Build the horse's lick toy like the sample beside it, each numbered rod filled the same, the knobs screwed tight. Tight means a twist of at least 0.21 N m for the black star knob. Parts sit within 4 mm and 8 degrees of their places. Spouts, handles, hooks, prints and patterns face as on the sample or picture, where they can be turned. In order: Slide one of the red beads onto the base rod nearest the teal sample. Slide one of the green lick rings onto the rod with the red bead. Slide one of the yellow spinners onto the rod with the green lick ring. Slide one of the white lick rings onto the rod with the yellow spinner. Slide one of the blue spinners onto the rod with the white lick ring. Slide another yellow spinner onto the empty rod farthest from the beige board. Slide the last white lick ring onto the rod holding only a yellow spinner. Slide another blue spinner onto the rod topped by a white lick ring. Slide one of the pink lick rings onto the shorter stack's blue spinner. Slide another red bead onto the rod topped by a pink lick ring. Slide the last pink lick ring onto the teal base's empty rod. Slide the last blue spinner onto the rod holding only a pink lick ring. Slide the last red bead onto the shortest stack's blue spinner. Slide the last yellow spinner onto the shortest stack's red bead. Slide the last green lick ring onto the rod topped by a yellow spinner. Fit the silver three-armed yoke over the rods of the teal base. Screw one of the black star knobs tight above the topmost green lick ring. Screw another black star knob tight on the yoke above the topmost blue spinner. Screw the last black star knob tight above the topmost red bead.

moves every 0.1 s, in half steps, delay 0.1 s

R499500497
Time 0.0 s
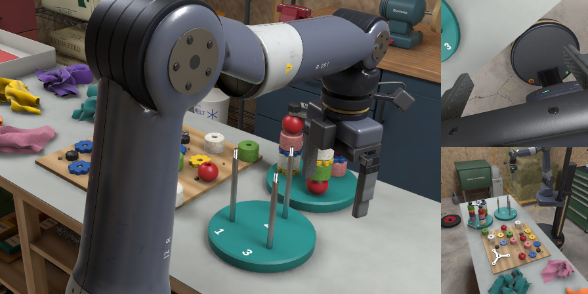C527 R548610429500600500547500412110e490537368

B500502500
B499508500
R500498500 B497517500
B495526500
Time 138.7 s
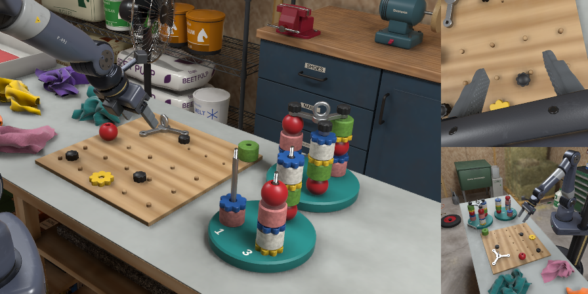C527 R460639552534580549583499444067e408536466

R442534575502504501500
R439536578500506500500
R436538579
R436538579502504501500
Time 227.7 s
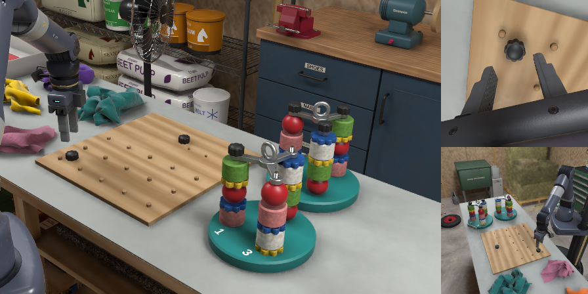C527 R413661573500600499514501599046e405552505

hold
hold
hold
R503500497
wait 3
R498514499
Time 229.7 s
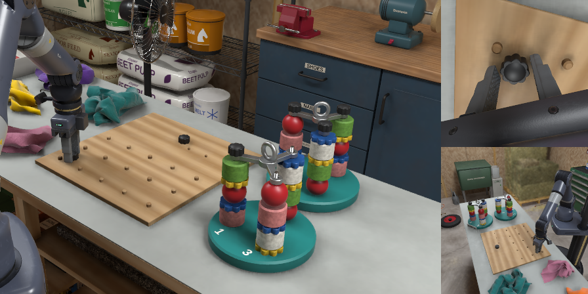C527 R413677573500600500515500599035e406558512

hold
hold
hold
hold
R501480498
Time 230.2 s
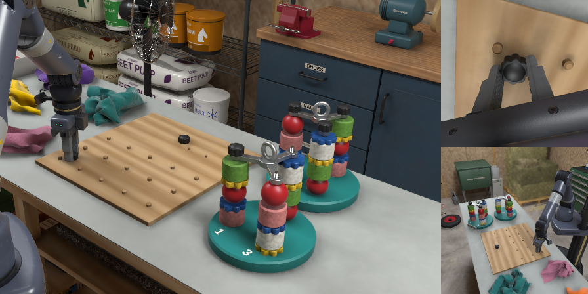C527 R413676573500600500515500599029e406558512

R505456498
R519430491
R537418479500498500500
R560426467500496500500
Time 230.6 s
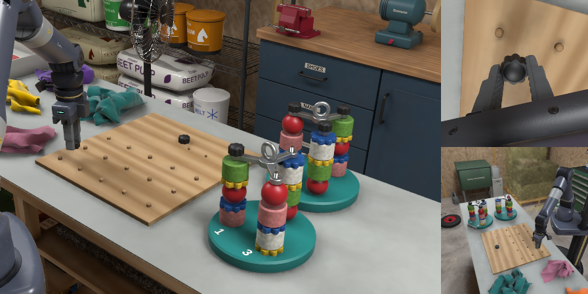C527 R416665572500600500514500599029e406554508

R579446457500494500500
R589458453500494500500
R593462450498494499500
R595464451498494499500
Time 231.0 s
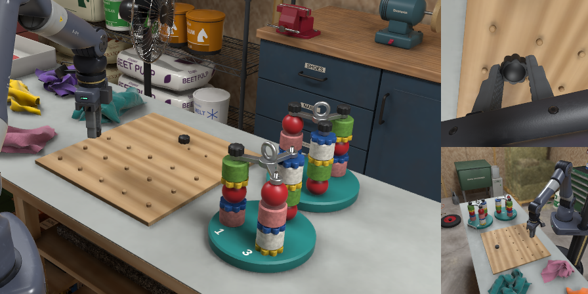C527 R433654563499600500510500599029e412547497

R593466450501494498500
R595464449501494498500
R593464450498494499500
R595464451500494500500
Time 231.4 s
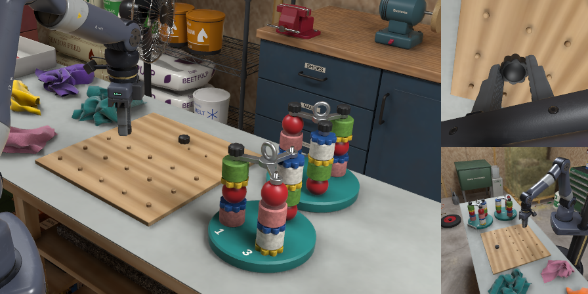C527 R454646553500600500506500600029e418544489

R593466450500494500500
R593464450499494497500
R593464448499494497500
R593464448500494500500
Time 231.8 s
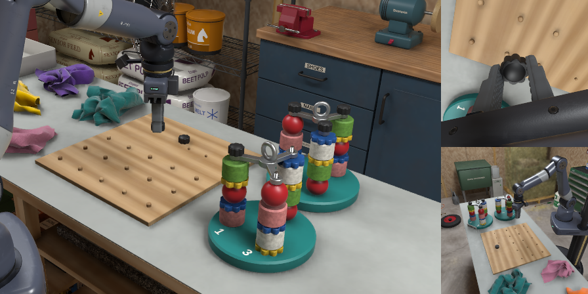C527 R475638542500600500501500600029e424544483

R592466452500494500500
R595466451500494500500
R593468450500494500500
R593470448501494498500
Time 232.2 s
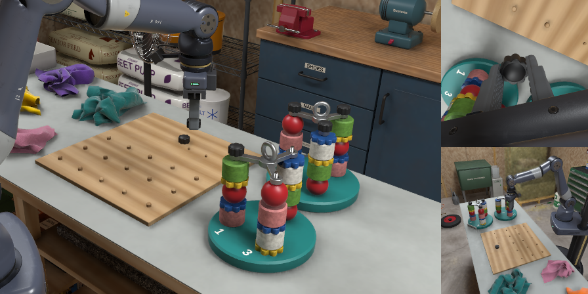C527 R495631532499600500496500600029e432546480

R595474449499494497500
R595480449498494499500
R595486449500494500500
R598490448501494498500
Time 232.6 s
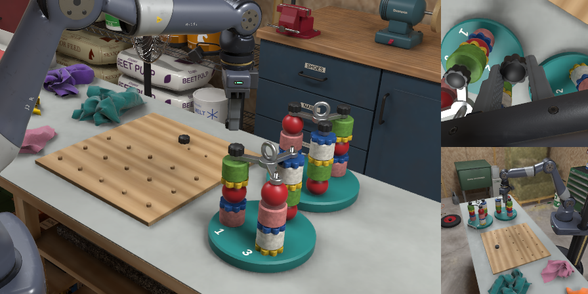C527 R517626521499600500491500600029e443551479

R596494447501494498500
R591498449500494500500
R581500456500496500500
R558500470
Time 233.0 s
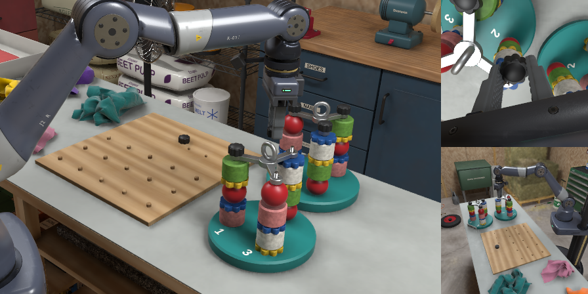C527 R538626511499600500487500599029e458561477

R535500480499498497500
R513498490
R502498496
R498498499
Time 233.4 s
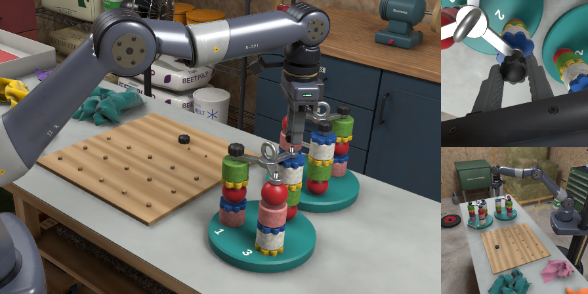C527 R544626507500600500486500599029e465568476

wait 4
R496498500
hold
hold
hold
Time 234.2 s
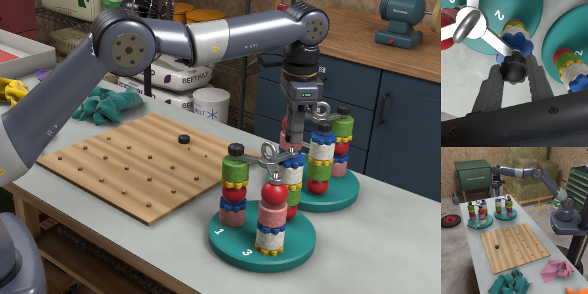C527 R544626507500600500486500599029e465568477

R499506497
R502514496
R502516496
R499514497
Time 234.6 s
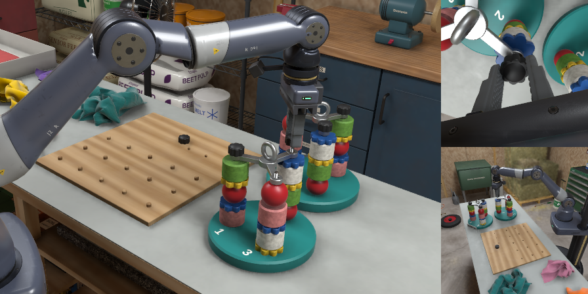C527 R544628507500600500486500599029e465568476

R499512497
R499510497
R499510497
hold
